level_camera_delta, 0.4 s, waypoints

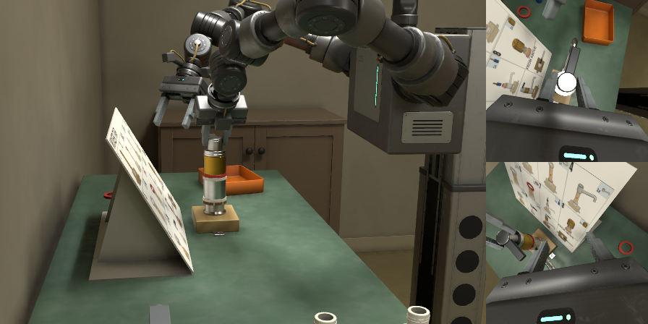R -172 231 1469, -27 79 -56, -90 0 44, 72. L -62 255 1362, -15 79 60, 97 0 25, 35. Base. Camera 1281, 0 22 98, 100 -1 0

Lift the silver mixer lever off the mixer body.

R504498500 L505454492500500500465 B500500500
